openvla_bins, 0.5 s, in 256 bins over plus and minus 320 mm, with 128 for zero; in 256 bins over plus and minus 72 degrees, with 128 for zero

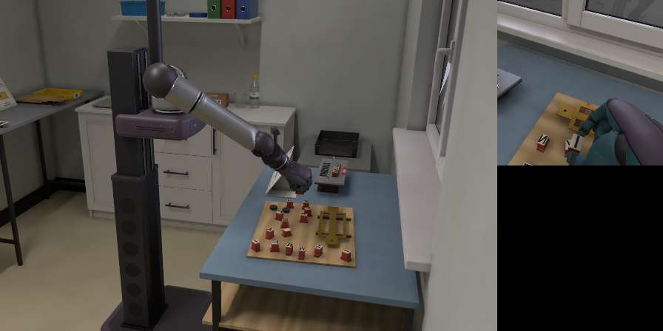R 168 77 1676, 7 69 72, 98 7 -17, 6, tips 16 32 124, 16 62 124, 7 45 63, -10 42 56, -22 41 51. Base. Camera 750, 1 -94 -34

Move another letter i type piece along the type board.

125 145 132 129 130 128 0 128 128 128 128 128 128 128 128 128 128 128 128 128 128 128 128 128 128
